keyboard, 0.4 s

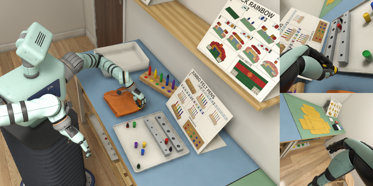R -189 878 640, 0 100 0, 81 0 -58, 81, tips 13 -10 103, 18 89 104, 3 90 105. L 52 1176 1182, 5 100 2, -92 4 38, 5, tips 13 -34 105, 19 -54 107, 3 -49 106. Base. Camera 2064, 3 67 74, 100 -5 0

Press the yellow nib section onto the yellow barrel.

L> d34 r18 w85 i1 q11 l2 x5
